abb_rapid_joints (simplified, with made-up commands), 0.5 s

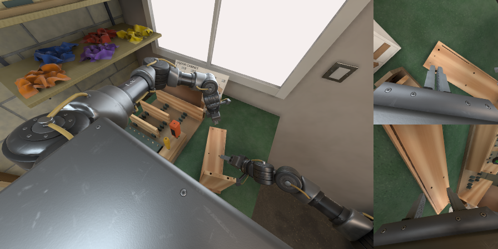R joints 47 31 -87 104 -30 -24 -59, 426 -12 81, 18 66 -73, -23 75 62, 54. L joints 75 25 -97 82 -57 -12 91, 594 143 131, 18 -24 -95, -78 -63 1, 6. Torso joints 878. Base. Head 34 55. Camera 110 40 762, 47 32 -82, 56 -83 0
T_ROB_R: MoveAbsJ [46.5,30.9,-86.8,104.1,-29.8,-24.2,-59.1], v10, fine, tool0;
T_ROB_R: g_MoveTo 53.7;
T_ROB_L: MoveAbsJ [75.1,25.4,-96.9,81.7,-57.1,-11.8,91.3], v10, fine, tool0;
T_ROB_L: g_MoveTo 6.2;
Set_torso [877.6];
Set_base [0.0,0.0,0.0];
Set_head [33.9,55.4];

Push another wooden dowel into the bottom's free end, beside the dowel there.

T_ROB_R: MoveAbsJ [46.5,30.9,-86.9,104.1,-29.8,-24.3,-59.1], v10, fine, tool0;
T_ROB_L: MoveAbsJ [69.1,10.4,-98.9,55.6,-49.9,-8.3,83.3], v300, fine, tool0;
T_ROB_L: g_MoveTo 0.0;
